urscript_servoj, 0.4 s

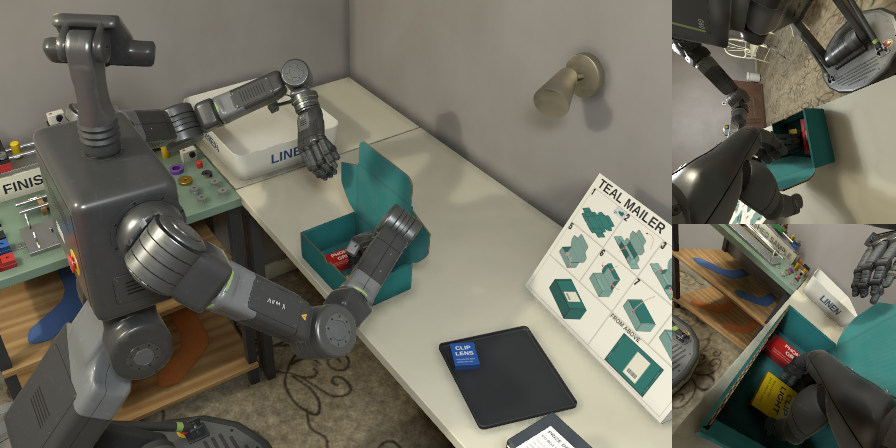R joints 45 14 -39 73 67 -81 -60, 500 -44 780, 0 0 -100, -2 100 0, 56, tips 16 10 125, 21 81 125, 4 81 125, -13 80 122, -28 90 109. L joints 58 34 -36 75 96 -95 -124, 544 179 936, 46 -40 -79, 75 65 11, 58, tips 15 -10 124, 21 -84 125, 4 -84 125, -13 -84 122, -27 -86 110. Torso joints 286. Base. Camera -191 -1135 1894, 39 69 -60, 86 -51 -2
servoj([0.7851, 0.2516, -0.6755, 1.2658, 1.1683, -1.4144, -1.0440]) # right
rq_move(107) # right
set_thumb([0.016, 0.010, 0.125]) # right
set_index([0.021, 0.081, 0.125]) # right
set_middle([0.004, 0.081, 0.125]) # right
set_ring([-0.013, 0.080, 0.122]) # right
set_little([-0.028, 0.090, 0.109]) # right
servoj([1.0156, 0.5999, -0.6291, 1.3071, 1.6833, -1.6534, -2.1676]) # left
rq_move(100) # left
set_thumb([0.015, -0.010, 0.124]) # left
set_index([0.021, -0.084, 0.125]) # left
set_middle([0.004, -0.084, 0.125]) # left
set_ring([-0.013, -0.084, 0.122]) # left
set_little([-0.027, -0.086, 0.110]) # left
set_torso([0.286])
set_base([0.000, 0.000, 0.0000])

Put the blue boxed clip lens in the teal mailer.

servoj([0.8504, 0.3144, -0.6214, 1.4248, 1.2177, -1.5469, -0.8971]) # right
rq_move(68) # right
set_thumb([0.015, 0.003, 0.125]) # right
set_index([0.021, 0.089, 0.125]) # right
set_middle([0.004, 0.090, 0.125]) # right
set_ring([-0.013, 0.090, 0.122]) # right
set_little([-0.028, 0.097, 0.107]) # right
rq_move(99) # left
set_index([0.021, -0.083, 0.125]) # left
set_base([0.000, 0.000, 0.0001])
